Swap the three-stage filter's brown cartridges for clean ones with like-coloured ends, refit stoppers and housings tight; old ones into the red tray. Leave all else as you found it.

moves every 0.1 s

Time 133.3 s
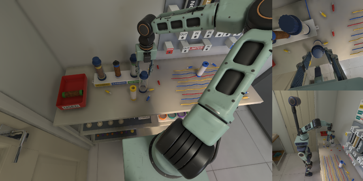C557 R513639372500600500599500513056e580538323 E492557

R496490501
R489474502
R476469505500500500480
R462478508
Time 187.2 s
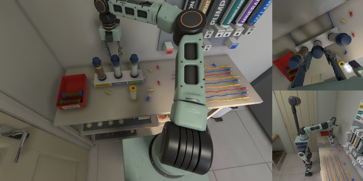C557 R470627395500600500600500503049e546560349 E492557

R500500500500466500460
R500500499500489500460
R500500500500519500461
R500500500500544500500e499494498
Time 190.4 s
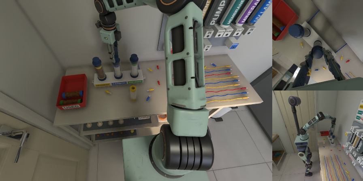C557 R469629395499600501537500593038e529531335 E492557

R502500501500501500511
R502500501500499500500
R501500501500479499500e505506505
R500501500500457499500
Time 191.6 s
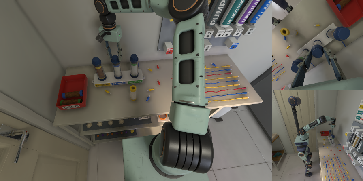C557 R470628395500600500401500517049e538541341 E492557

R500501500500445500500
R500501500500444500500e507514507
R500500500500444500500
R501500500500444500500e506514506
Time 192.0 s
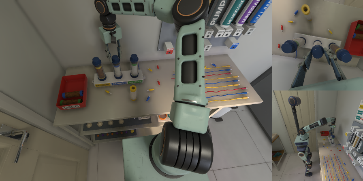C557 R470629395500600500415500447049e542547344 E492557

R500500500500445500500
R499501500500445500500e505513505
R500500500500445500500
R500500500500444500500e504511504
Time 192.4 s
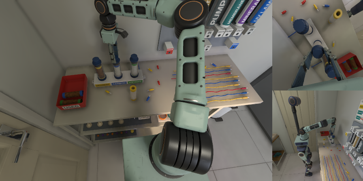C557 R470629395500600500493500400049e544552346 E492557

R500500500500445500500
R500500500500445500500e503512504
R500500500500444500500
R500500500500445501500
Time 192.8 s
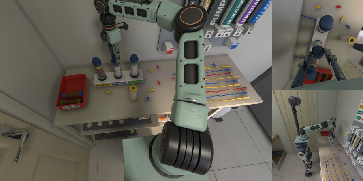C557 R470628395500600500569500428049e545557348 E492557

R500500500500445501500e503510503
R500500500500444500500
R499501500500445500500e501511503
R499500500501448500460
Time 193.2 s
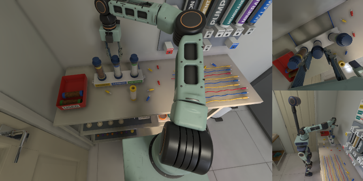C557 R470628395500600500600500503049e546561349 E492557

R500500500500466500460
R501500500500489500460
R500500500500519500460e501500500
R500501500500543500490
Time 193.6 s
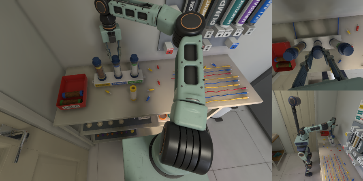C557 R470628395500600500596500528039e546562349 E492557

R500501500500554500490e499492498
R500501500500556500490
R500501500500555499500e498491497
R500501500500556499500
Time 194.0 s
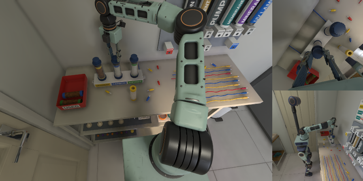C557 R470629395499600501587501451038e545558348 E492557

R500501500500556499500e497491497
R500501500500556499500
R499501501499555499500e495492497
R499501501499556499500
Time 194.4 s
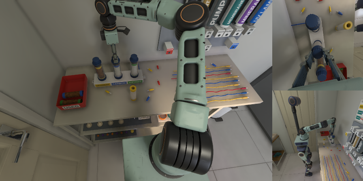C557 R470629395500600501512501401038e544553347 E492557

R499501501499555500500e494489496
R499501501499556500500e495490496
R499501501499556500500
R500500502499556500500e494490496
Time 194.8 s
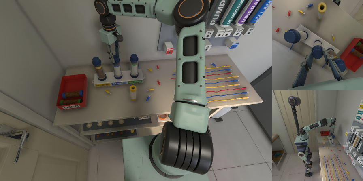C557 R470629395500600501435501424038e542548345 E492557

R500500502500556500500
R500500502500556500500e494490496
R500500502500556500500
R500500502500556500500
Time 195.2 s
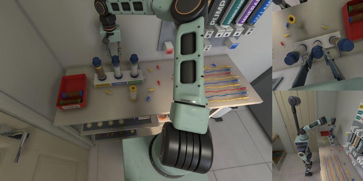C557 R470629395500600500401500487038e539543343 E492557

R500500502500556500500e492489494
R501500502500555500500
R501500502500555500500e492490494
R501500502500555499500
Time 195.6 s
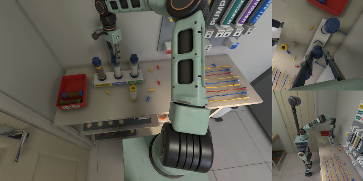C557 R470629395499600500431499573038e536538340 E492557

R501500502500556499500e489489494
R501500502500557499500
R501500502500557499500e488491493
R499500501500554499490
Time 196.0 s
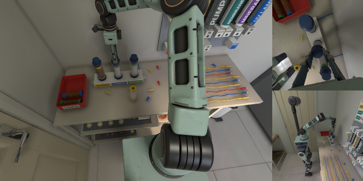C557 R470629395500600500506500600039e531534337 E492557

R499500502500535500490
R499500502501514500490
hold
hold
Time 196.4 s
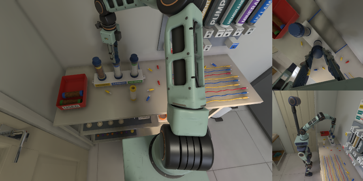C557 R470629395500600500534500594038e529532336 E492557

hold
hold
R500500502501503500527
hold
hold
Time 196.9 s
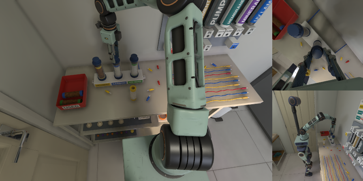C557 R470629395500600501536500593053e529532336 E492557

R500500499
hold
hold
R498491500
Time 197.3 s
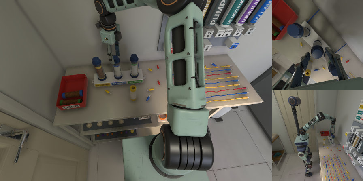C557 R470629395500600501536499593065e529532335 E492557

R493475500
R483469498e491496497
R470476496e483502501
R460488495e474508504
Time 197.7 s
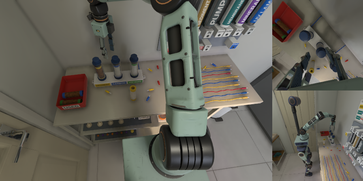C557 R460618394499600501536499593065e525531334 E492557

R456497494
R458504494500499500500
R462510495
R471511496
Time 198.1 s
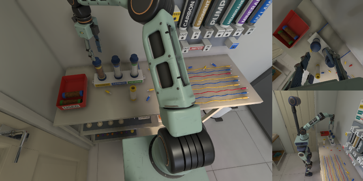C557 R443620391500600500535500594065e512536336 E492557

R486506498
hold
hold
R500500500500500500500
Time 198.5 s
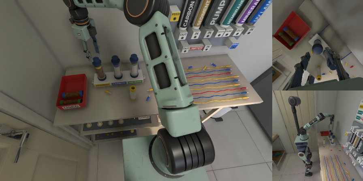C557 R441621391500600501535500594065e509538336 E492557

R500501500
R500507500
R501518499
R500521499500500500487e502508506
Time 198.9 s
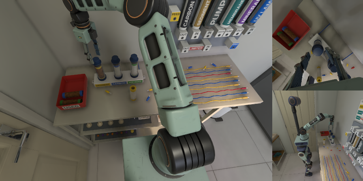C557 R441626391500600500535500594065e509539337 E492557

R500516500
R500509500
hold
hold
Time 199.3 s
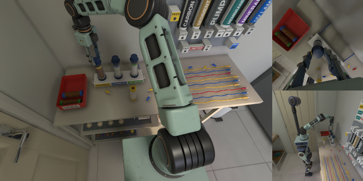C557 R441629391500600501535499594052e509541338 E492557

R500499500500500500460
R500499500500500500460
R500500500500500500460
R499500500500500500461
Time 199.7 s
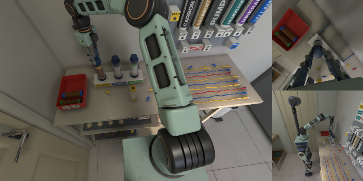C557 R441629391500600501535499593038e509541338 E492557

hold
hold
R500500500500496500500
R500500500500477500500
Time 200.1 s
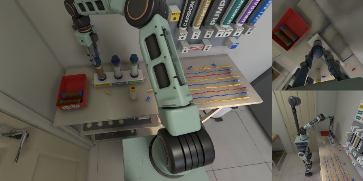C557 R441629391500600501530499595038e509541338 E492557

R500500500500455500500
R499500499500445500500e508508507
R499500499499444500500
R499500499499444501500
